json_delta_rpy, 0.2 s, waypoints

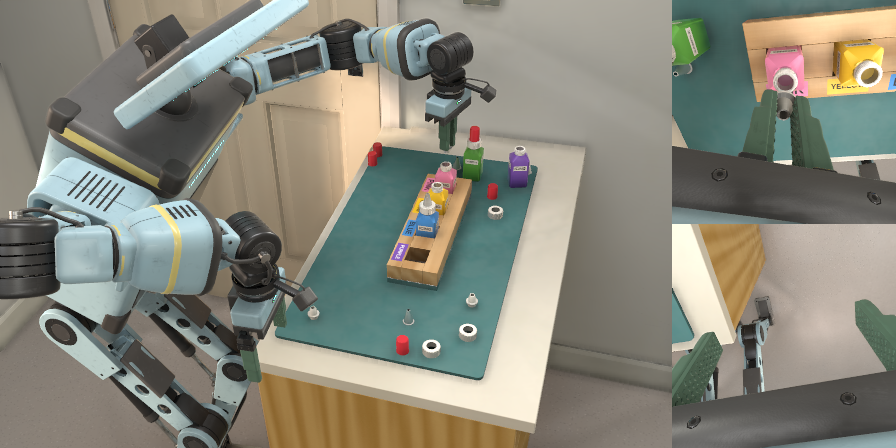R 385 -314 182, 0 0 -100, 0 -100 0, 110. L 563 352 172, 0 1 -100, -37 -93 0, 13. Base. Camera 775 -1111 1074, -25 76 -60, 96 27 -6

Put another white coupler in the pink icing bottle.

{"right": {"position": {"x": 0.0, "y": 0.0, "z": -0.1}}, "left": {"position": {"x": -1.0, "y": -2.0, "z": -14.0}, "rotation": {"roll": 0.0, "pitch": 0.0, "yaw": 0.1}, "grip": 0.10}, "base": {"forward": 0.0, "left": 0.1, "turn_left": 0.0}}
